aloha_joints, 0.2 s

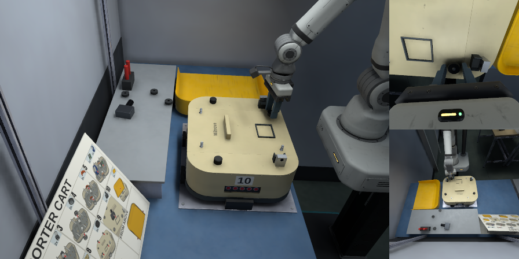R joints 2 7 140 0 33 167, 379 -11 163, 0 0 -100, 18 -98 0, 38. Torso joints 577. Base. Camera 664 857 769, -3 -78 -63, -100 -1 6
[0.038, 0.118, 2.448, 0.007, 0.572, 2.919, 0.34, 0.577, 0.000, 0.000, 0.000]

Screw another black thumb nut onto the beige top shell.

[0.047, 0.063, 2.384, 0.006, 0.694, 2.833, 0.46, 0.577, 0.000, 0.000, 0.000]
